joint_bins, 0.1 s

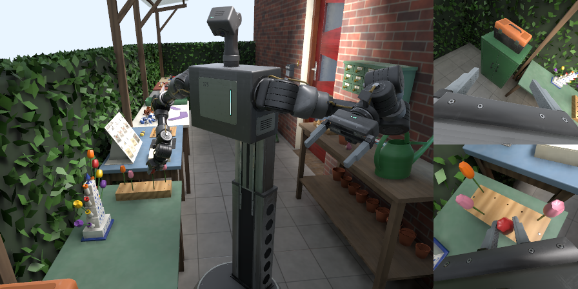R joints -25 67 -46 120 8 -89 -34, 157 -541 170, 4 -64 -77, -100 -7 0, 30. L joints 110 136 -66 138 -65 27 -80, 251 524 618, 81 -23 -54, -21 -97 10, 110. Torso joints 930. Base. Camera 900 811 890, -64 -68 -35, -72 69 -2

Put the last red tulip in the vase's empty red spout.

126 136 128 140 139 123 119 1 128 127 129 128 128 128 129 255 127 128 128 128
